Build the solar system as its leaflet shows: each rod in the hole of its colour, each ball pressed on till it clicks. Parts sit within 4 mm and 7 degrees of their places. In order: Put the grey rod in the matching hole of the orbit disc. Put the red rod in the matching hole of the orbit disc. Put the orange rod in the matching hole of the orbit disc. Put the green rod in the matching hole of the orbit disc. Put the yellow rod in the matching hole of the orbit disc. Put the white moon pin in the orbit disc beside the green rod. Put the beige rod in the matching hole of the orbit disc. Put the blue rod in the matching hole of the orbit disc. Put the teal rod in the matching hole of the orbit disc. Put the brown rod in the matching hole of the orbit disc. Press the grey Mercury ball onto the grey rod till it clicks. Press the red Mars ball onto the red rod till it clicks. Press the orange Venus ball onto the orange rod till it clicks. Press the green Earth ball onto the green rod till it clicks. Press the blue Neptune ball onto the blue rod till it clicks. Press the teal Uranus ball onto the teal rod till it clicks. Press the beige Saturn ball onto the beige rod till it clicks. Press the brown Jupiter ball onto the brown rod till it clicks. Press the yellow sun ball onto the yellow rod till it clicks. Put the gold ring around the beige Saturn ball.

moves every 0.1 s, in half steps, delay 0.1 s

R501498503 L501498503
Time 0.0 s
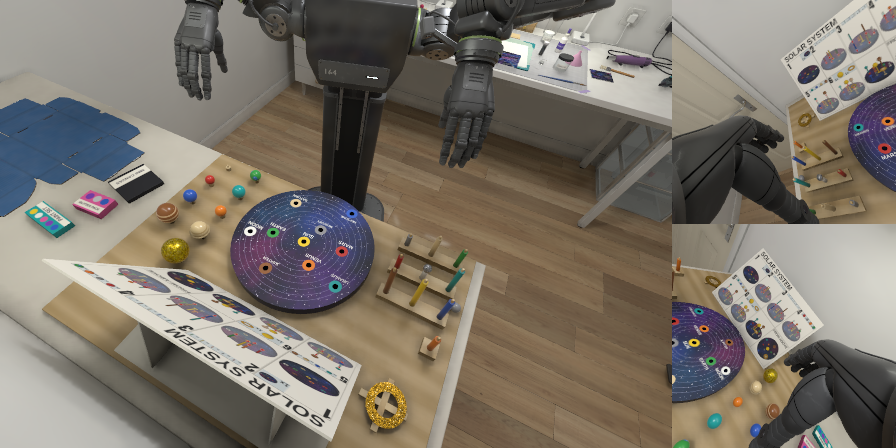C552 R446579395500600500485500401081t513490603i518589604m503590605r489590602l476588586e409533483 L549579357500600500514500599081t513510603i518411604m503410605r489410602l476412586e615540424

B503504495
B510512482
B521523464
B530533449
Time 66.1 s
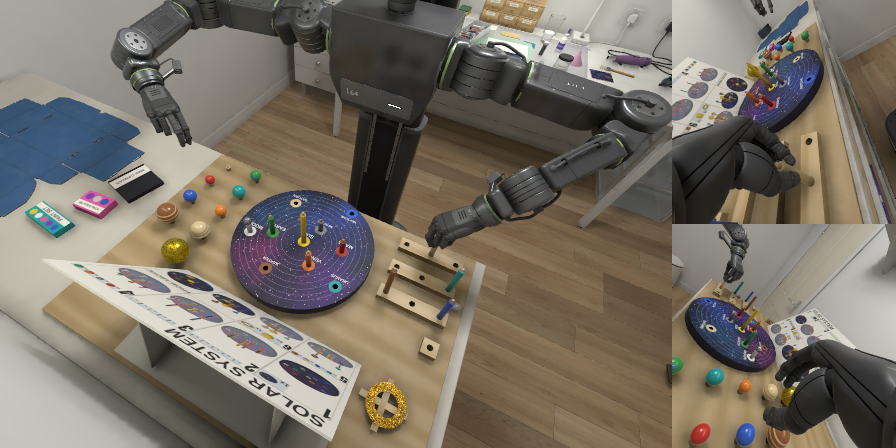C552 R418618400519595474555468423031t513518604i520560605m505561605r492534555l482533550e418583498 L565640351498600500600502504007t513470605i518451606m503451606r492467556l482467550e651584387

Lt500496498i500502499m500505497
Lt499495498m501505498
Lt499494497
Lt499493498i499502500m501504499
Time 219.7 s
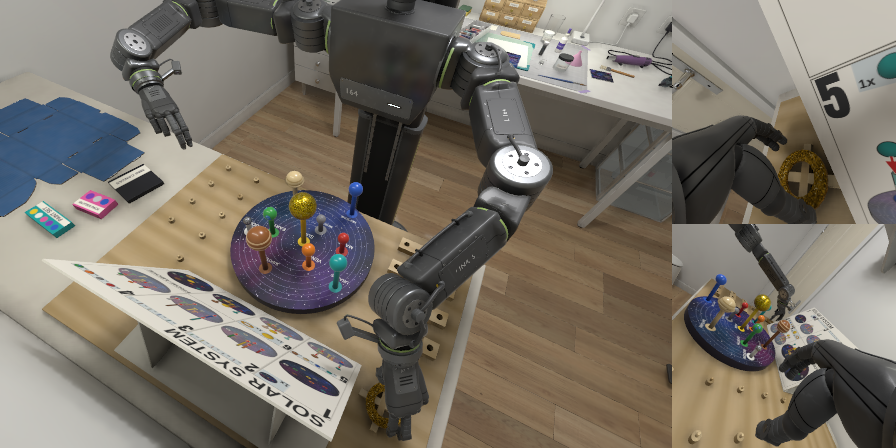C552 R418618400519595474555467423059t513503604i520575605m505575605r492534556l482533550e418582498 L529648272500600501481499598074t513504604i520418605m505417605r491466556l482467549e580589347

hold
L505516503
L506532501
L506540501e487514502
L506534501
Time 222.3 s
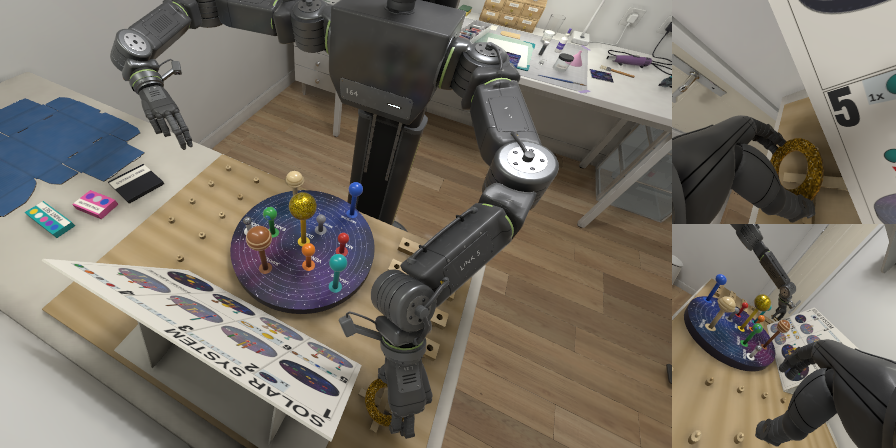C552 R418618400519595474555467423059t513503604i520575605m505575605r492534556l482533550e418582498 L530642272500600500481500598063t514499605i518423606m504424605r491466556l482467549e581587347

L483392545500516500500e531440501
Re497498496 L473410574500526500500e541432503
L461436599500536500500e544428507
L456454615503540499500e540440510
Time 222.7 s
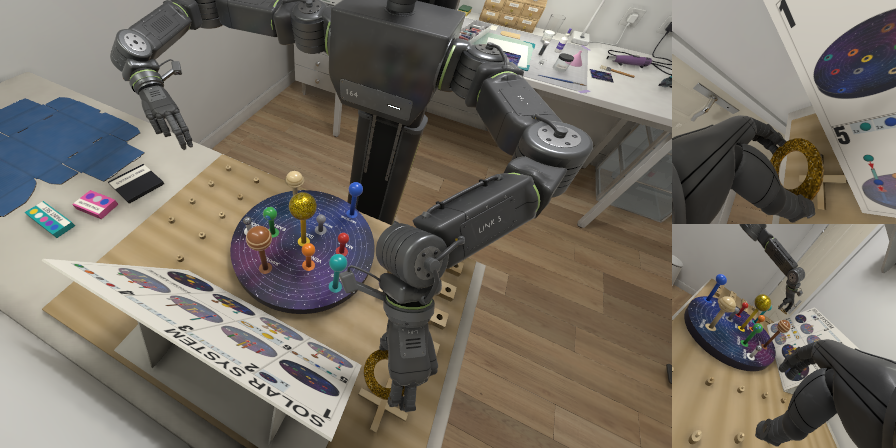C552 R418618400519595474555467423059t513503604i520575605m505575605r492534556l482533550e418582498 L526624281500600499491501600062t514499605i518423606m504425605r491466556l482467549e587577347

L455470621503542499500
L454474623503544499500e525466509
L452474622503544499500e518462509
L452474622503544499500e507464508
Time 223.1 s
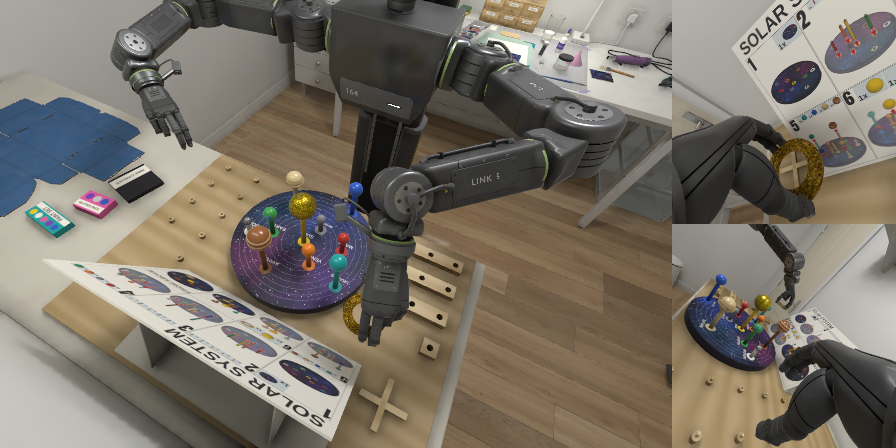C552 R418618400519595474555467423059t513503604i520575605m505575605r492534556l482533550e418582498 L518618301500600499517501599062t514499605i518423606m504425605r491466556l482467549e594568348

L451472623503544499500e499472506
L451474623504544502500e495478504
L451472623504544502500
L452474622502544501500
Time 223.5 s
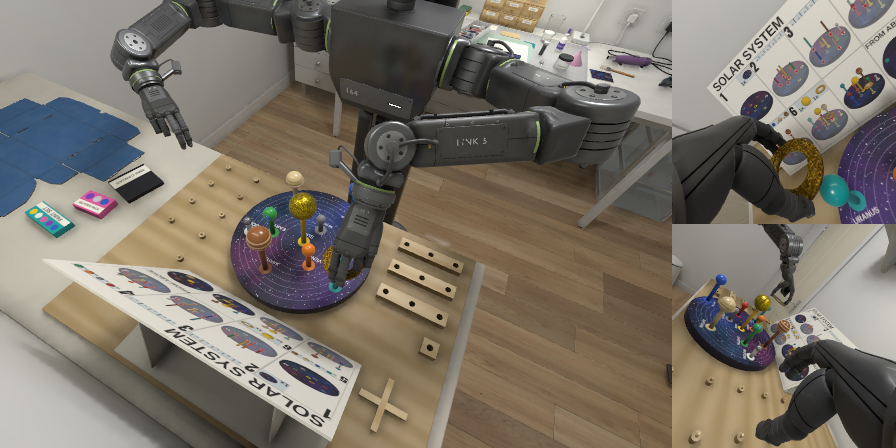C552 R418618400519595474555467423059t513503604i520575605m505575605r492534556l482533550e418581498 L509613322500600499541501591062t514499605i518423606m504425605r491466556l482467549e595562350

L451472623503544499500
L452472622503544499500
L451472623503546499500e464476504
L451472623502546501500e459476505
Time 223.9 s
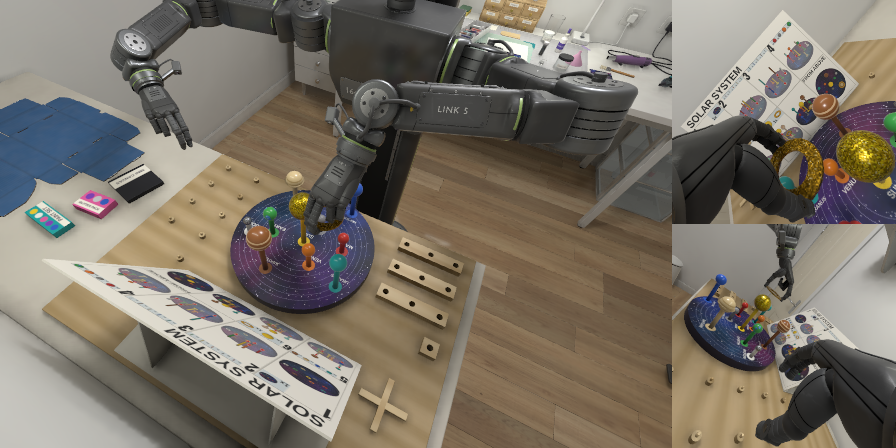C552 R418618400519595474555467423059t513503604i520575605m505575605r492534556l482533550e417581498 L500609343500600500564500577062t514499605i518423606m504425605r491466556l482467549e591559350

L453472624502544501500e452476506
L453474624502544501500e444478507
L452474622502544501500e439480509
L453478620502544501500e435482511
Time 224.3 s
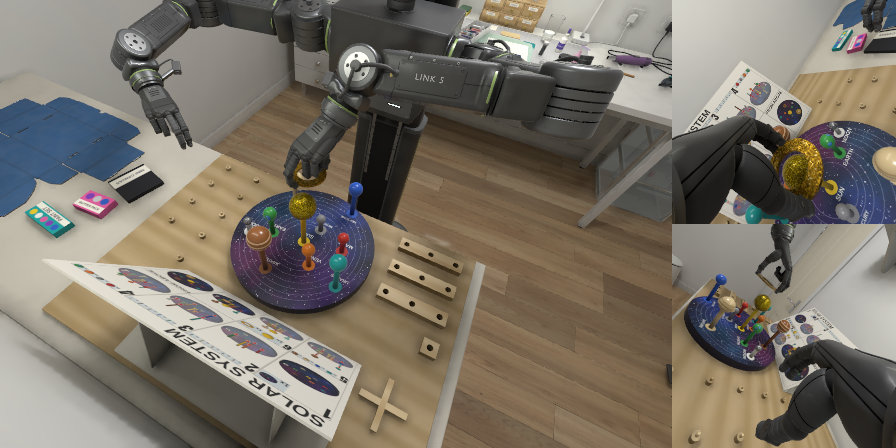C552 R418618400519595474555467423059t513503604i520575605m505575605r492534556l482533550e417581498 L491604364500600499582500558062t514499605i518423606m504425605r491466556l482467549e583554351

L456502610502540501500e435496509
L463534596502534501500e436512505
L477570565502524501500e448536495
L489590535e464558486
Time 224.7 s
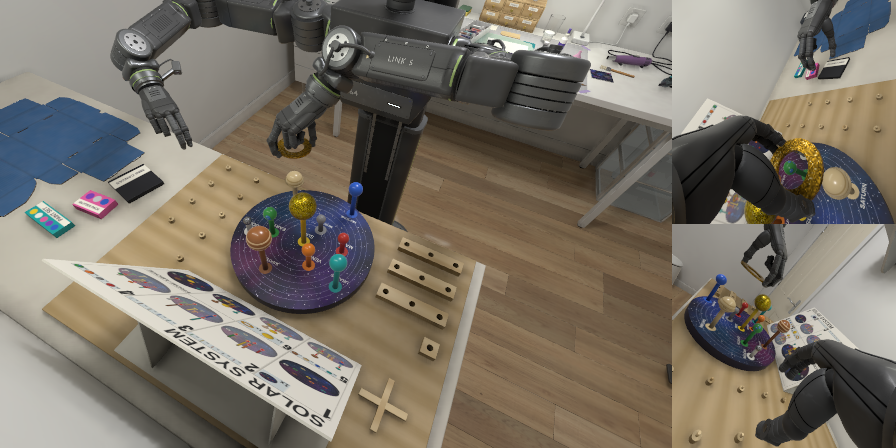C552 R418618400519595474555467423059t513503604i520575605m505575605r492534556l482533550e417581498 L483606382500600499593500538062t514499605i518423606m504425605r491466556l482467549e572553353

L500592513e477566483
L502578505
L504548502
L504522502
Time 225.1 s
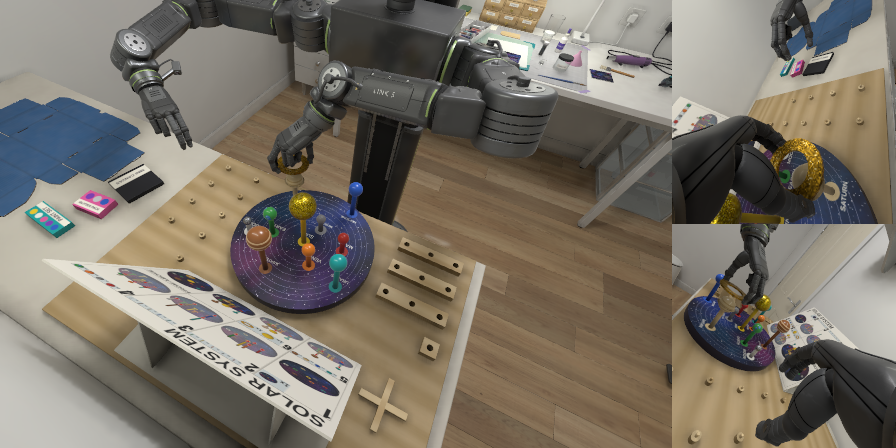C552 R418618400519595474555468423059t513503604i520575605m505575605r492534556l482533550e417581498 L482621385500600500594500534062t514499605i518423606m504425605r491466556l482467549e567562351

hold
hold
hold
L503508495503500499500
L504518488504500500500
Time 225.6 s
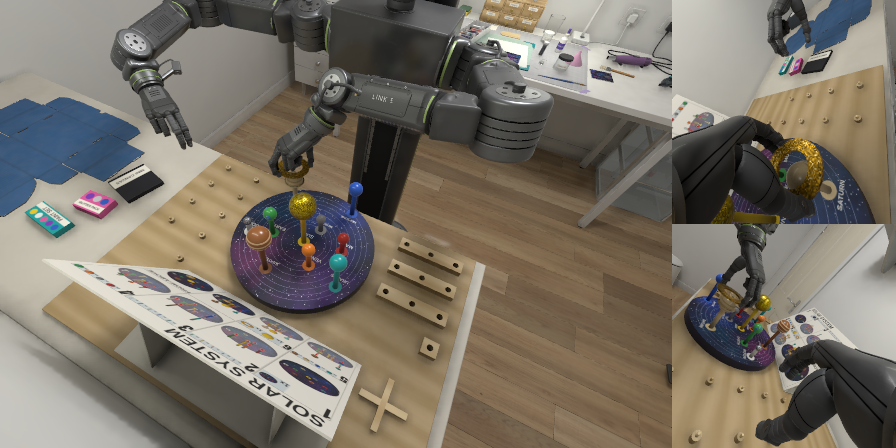C552 R418618400519595474555467423059t513503604i520575605m505575605r492534556l482533550e417581498 L483622385500600500594500534062t514499605i518423606m504425605r491466556l482467549e566564350

L506524489504500500500
L506526492
L504524497502500501500
L502520501
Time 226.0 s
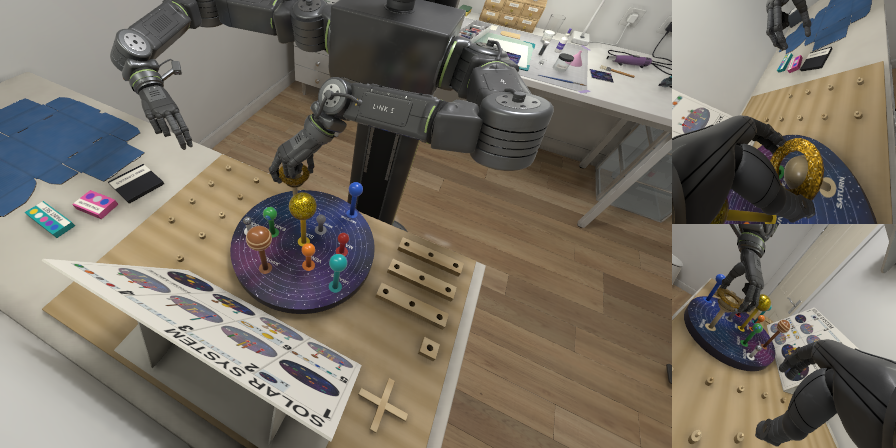C552 R418618400519595474555467423059t513503604i520575605m505575605r492534556l482533550e417581498 L483626383500600503594499534062t514499605i518423606m504425605r491466556l482467549e568567349

L502516501
L504514502
hold
hold
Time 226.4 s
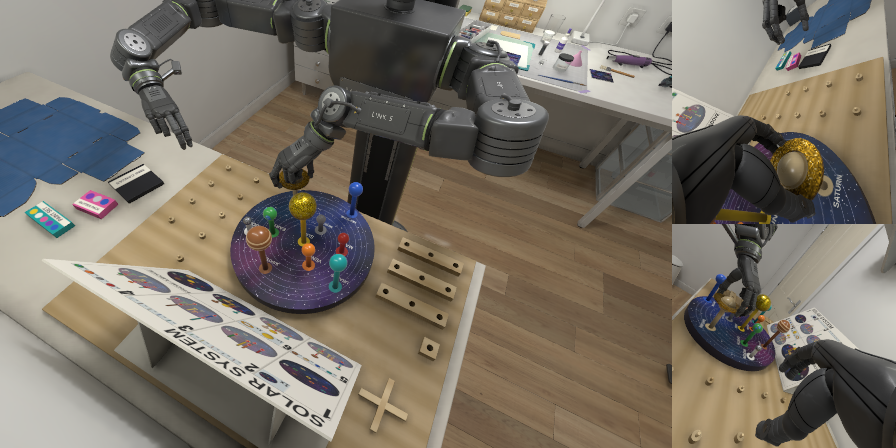C552 R418618400519595474555467423059t513503604i520575605m505575605r492534556l482533550e417581498 L483629383500600503594499534062t514499605i518423606m504425605r491466556l482467549e568570349

hold
hold
Lt499498500i500501500m500501500
Lt500501500i500501500m500501500
L502498501i500499500m500499500
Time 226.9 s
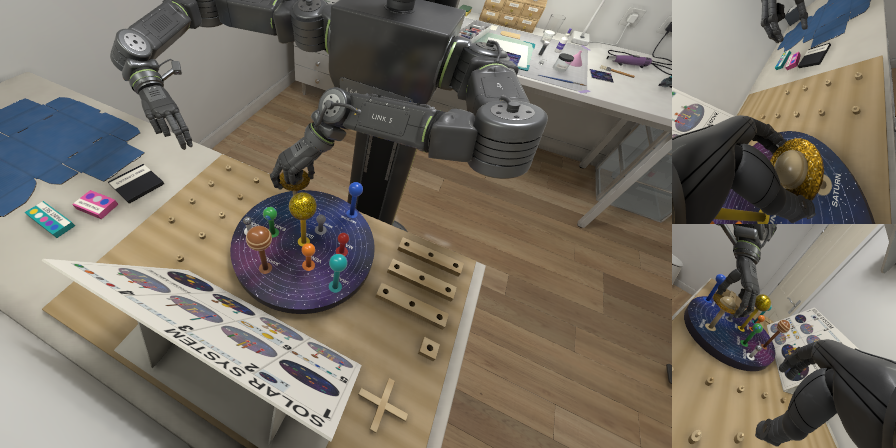C552 R418618400519595474555467423059t513503604i520575605m505575605r492534556l482533550e417581498 L483630383500600503594499534064t514500605i518423606m504424605r491466556l482467549e568570349

Lt500501500i500498500m500498500
Lt500501500i500497500m500497500
L502494501t500502500i500497500m500497500
L504474502t500502500m500495500
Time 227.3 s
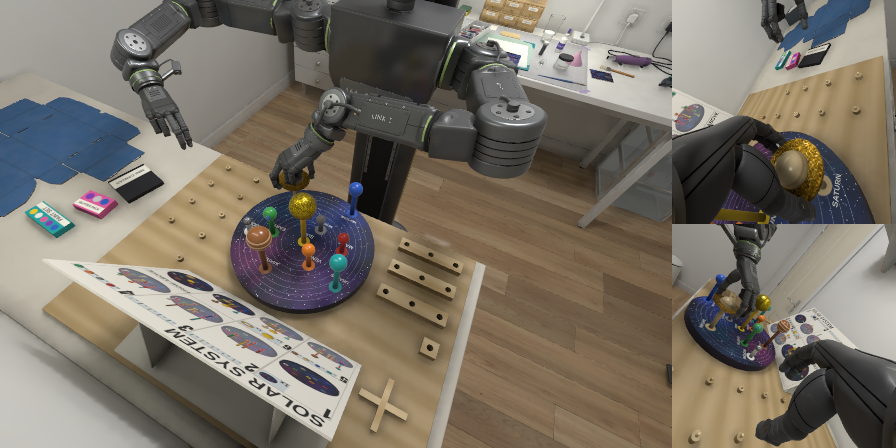C552 R418618400519595474555467423059t513503604i520575605m505575605r492534556l482533550e417581498 L483630383500600503594499534068t514502604i518420606m504422605r491466556l482467549e567570349

L504448500t499502500i501499500m501496500
L508418497e517448507
L516406490499502502500i501499500m501499500e533444506
L547422470499506506500e574460500
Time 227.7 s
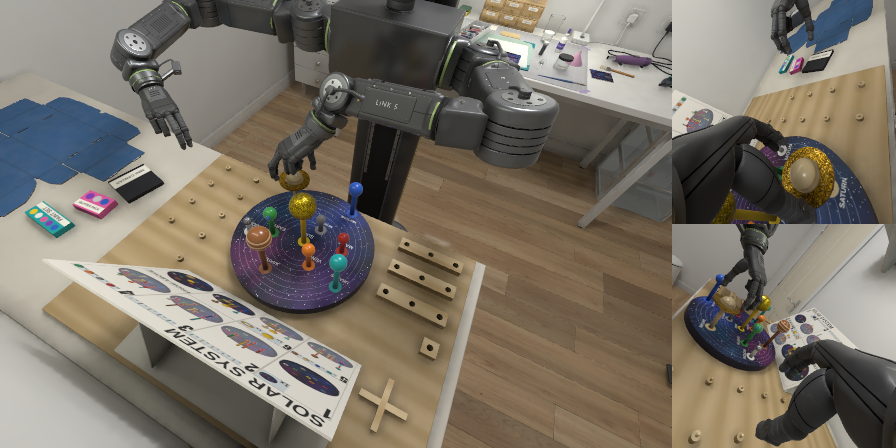C552 R418618400519595474555467423059t513503604i520575605m505575605r492534556l482533550e417581498 L483620383500600503594499534073t513504604i519419606m504418605r491466556l482467549e569566349

L580452447498510508500
L605480429497512510500
L616498421496512512500
L618506422498514512500
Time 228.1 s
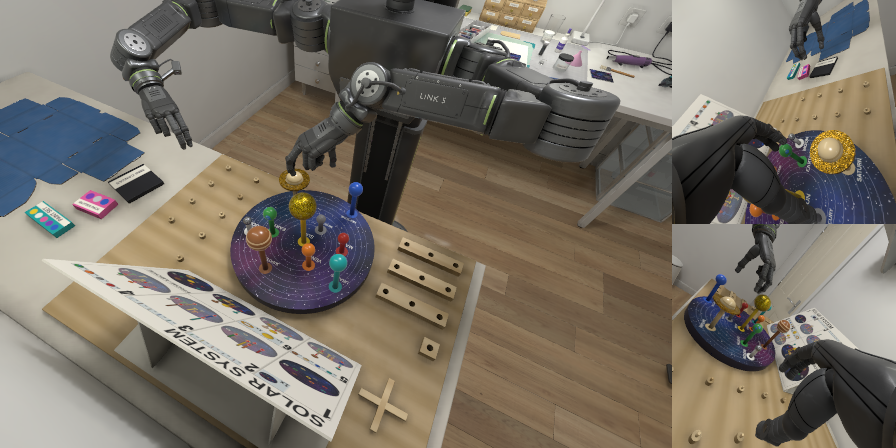C552 R418618400519595474555467423059t513503604i520575605m505575605r492534556l482533550e417581498 L496612374495600501596505529074t513504604i520417606m505417605r491466556l482467549e587562349

L617510423498514512500e662542540
L615510423496514512500e655540554
L616510421496512512500e644540566
L618510422496512512500e624542574
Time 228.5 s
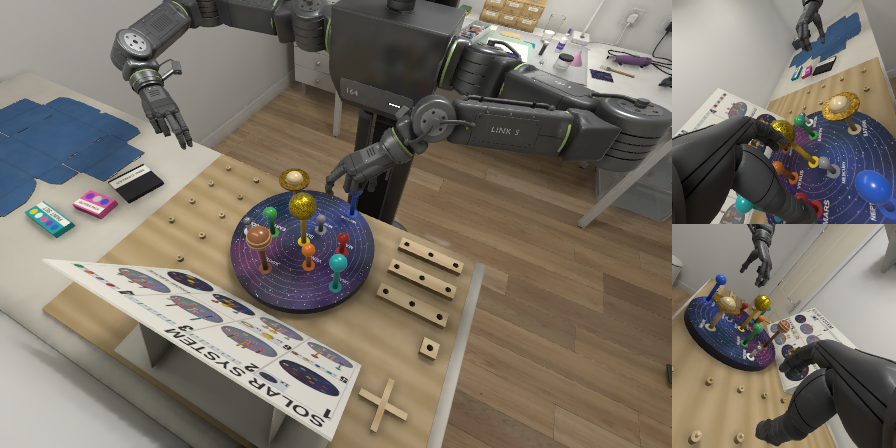C552 R418618400519595474555467423059t513503604i520575605m505575605r492534556l482533550e418581498 L516613360487599500597513520074t513504604i520417606m505417605r491466556l482467549e616569355

L618510422496512512500e609540577
L616510421496512512500
L616510421496514512500
L616510421496514512500
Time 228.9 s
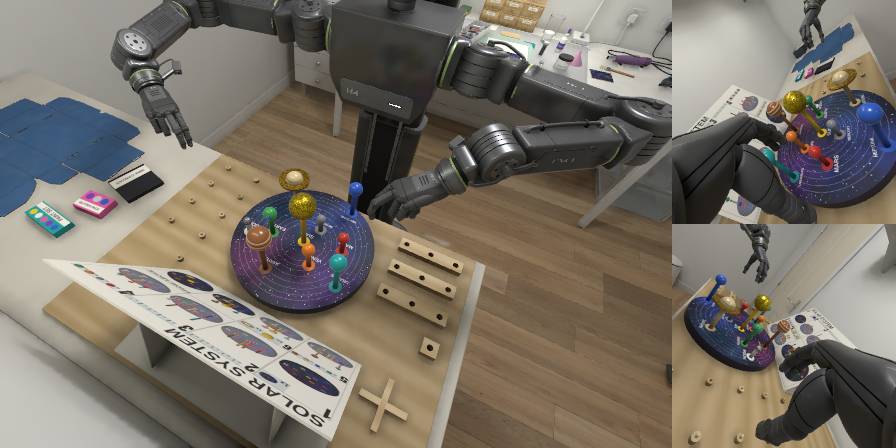C552 R418618400519595474555467423059t513503604i520575605m505575605r492534556l482533550e417581498 L536615346479598500597521513074t513504604i520417606m505417605r491466556l482467549e637576368

L616510421496514512500
L613510422496512512500
L610510424496512512500
L595508435497512510500
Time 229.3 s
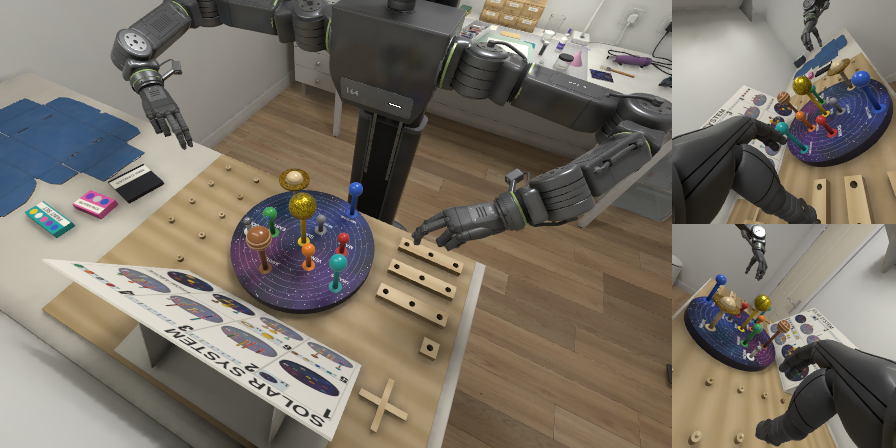C552 R418618400519595474555467423059t513503604i520575605m505575605r492534556l482533550e417581498 L556617332472596500596528505074t513504604i520417606m505417605r491466556l482467549e646580378

L577506448497510505500
L548504469498506504500
hold
hold
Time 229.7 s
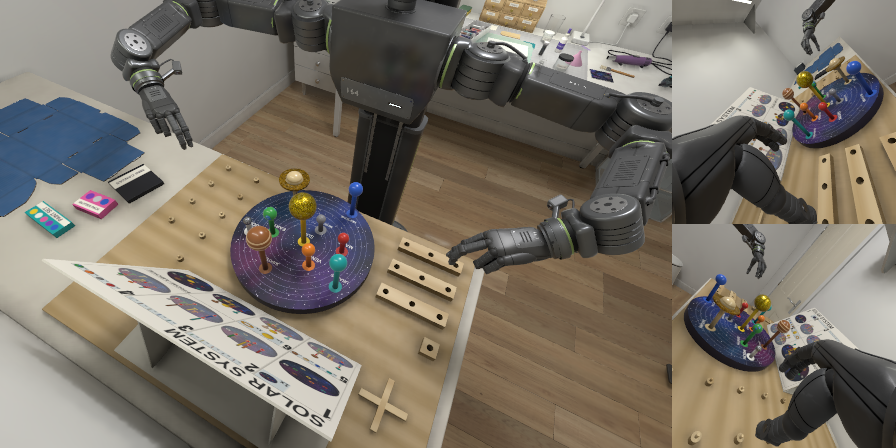C552 R418618400519595474555468423059t513503604i520575605m505575605r492534556l482533550e417581498 L568618323467594500594533499074t513504604i520417606m505417605r491466556l482467549e647581380

hold
L499498502
hold
hold
hold
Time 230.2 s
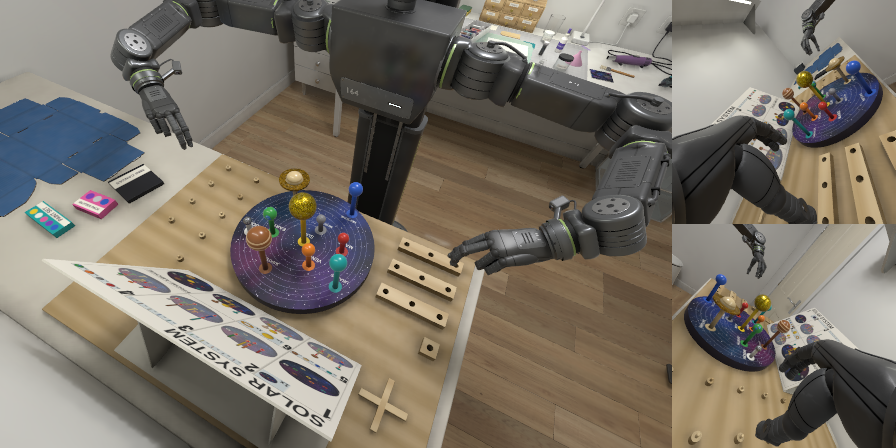C552 R418618400519595474555468423059t513503604i520575605m505575605r492534556l482533550e417581498 L568618323467595500595533499074t513504604i520417606m505417605r491466556l482467549e647581380

L499498502
hold
hold
hold
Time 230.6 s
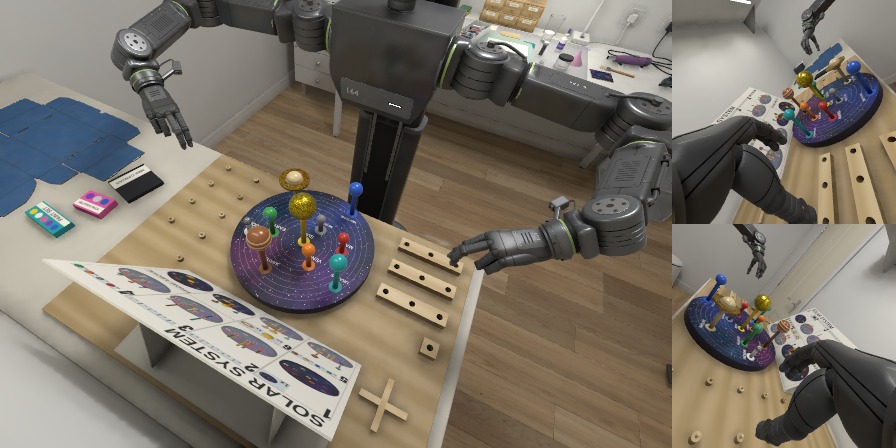C552 R418618400519595474555468423059t513503604i520575605m505575605r492534556l482533550e417581498 L568618323467595500595533499074t513504604i520417606m505417605r491466556l482467549e647581380

hold
hold
hold
hold
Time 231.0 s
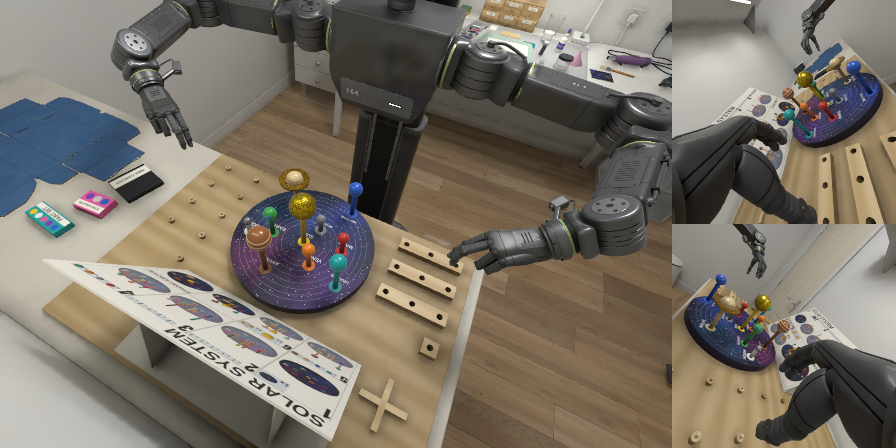C552 R418618400519595474555468423059t513503604i520575605m505575605r492534556l482533550e417581498 L568618323467595500595533499074t513504604i520417606m505417605r491466556l482467549e647581380

done
